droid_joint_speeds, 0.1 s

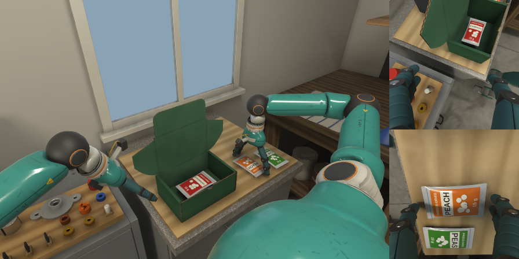R joints 86 93 -58 119 98 -87 44, 431 -325 909, 0 0 -100, 100 7 0, 126, tips 0 -75 146, 12 74 146, -12 74 147. L joints 98 85 -46 129 -74 70 -86, 430 128 1042, 25 -47 -85, -92 -39 -5, 126, tips 0 73 145, 12 -71 147, -12 -71 147. Torso joints 409. Base. Camera -66 238 1504, 72 -46 -53, -55 -83 -3

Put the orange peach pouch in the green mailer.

[-0.06, -0.02, -0.03, 0.00, -0.07, 0.07, 0.00, 0.00, 0.000, 0.000, 0.000, 0.000, 0.000, 0.000, 0.000, 0.000, 0.000, 0.00, 0.00, 0.00, 0.00, 0.00, 0.00, 0.00, 0.00, 0.000, 0.000, 0.000, 0.000, 0.000, 0.000, 0.000, 0.000, 0.000, 0.000, 0.000, 0.000, 0.00]
